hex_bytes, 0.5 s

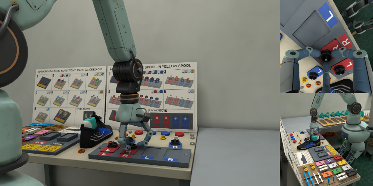R -35 246 691, 1 100 0, -100 1 -7, 31, tips 0 -25 132, 20 11 132, -19 11 132. Base. Camera 265, 0 10 100, 100 4 0

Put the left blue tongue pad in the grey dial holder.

7F08097A7800800800BDC8008008008008008007EA8117FF800800800
